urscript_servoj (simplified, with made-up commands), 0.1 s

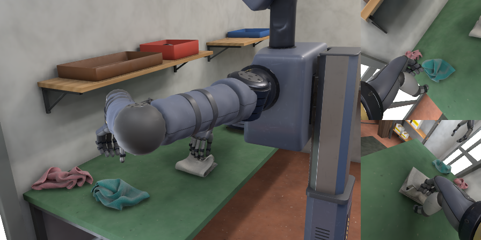R joints 54 60 -83 105 109 -45 -67, 411 -164 34, 0 14 -99, -2 99 14, 44, tips 15 18 124, 21 77 125, 4 77 125, -13 77 122, -27 79 110. L joints 108 82 -113 126 76 -49 22, 459 289 213, 0 0 -100, -89 45 0, 41, tips 15 -19 124, 21 -75 125, 4 -75 125, -13 -75 122, -28 -78 109. Torso joints 728. Base. Camera -252 993 647, 53 -79 -32, -84 -54 -5
right: servoj([0.9374, 1.0387, -1.4424, 1.8324, 1.8958, -0.7768, -1.1702])
right: rq_move(138)
right: set_thumb([0.015, 0.018, 0.124])
right: set_index([0.021, 0.077, 0.125])
right: set_middle([0.004, 0.077, 0.125])
right: set_ring([-0.013, 0.077, 0.122])
right: set_little([-0.027, 0.079, 0.110])
left: servoj([1.8846, 1.4255, -1.9674, 2.1963, 1.3261, -0.8624, 0.3926])
left: rq_move(145)
left: set_thumb([0.015, -0.019, 0.124])
left: set_index([0.021, -0.075, 0.125])
left: set_middle([0.004, -0.075, 0.125])
left: set_ring([-0.013, -0.075, 0.122])
left: set_little([-0.028, -0.078, 0.109])
set_torso([0.728])
set_base([0.000, 0.000, 0.0000])

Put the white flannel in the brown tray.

right: servoj([0.9789, 1.0414, -1.4478, 1.8736, 1.8472, -0.7981, -1.0823])
right: rq_move(139)
right: set_index([0.020, 0.077, 0.125])
right: set_middle([0.004, 0.076, 0.125])
left: set_index([0.021, -0.074, 0.125])
left: set_little([-0.028, -0.077, 0.109])
set_base([0.000, 0.000, 0.0001])
